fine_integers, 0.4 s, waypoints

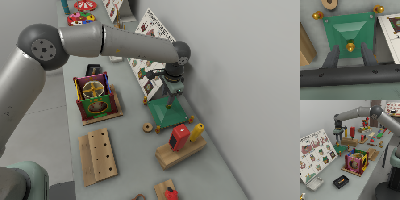R 191 -621 134, 0 0 -100, 100 0 0, 45. Base. Camera -187 -355 684, 55 -27 -79, -35 -93 8
19091,-62095,13419,22231,22183,20,4509,0,0,0

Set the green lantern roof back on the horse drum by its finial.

19111,-63912,10038,22231,22181,11,4509,-3,-1,0
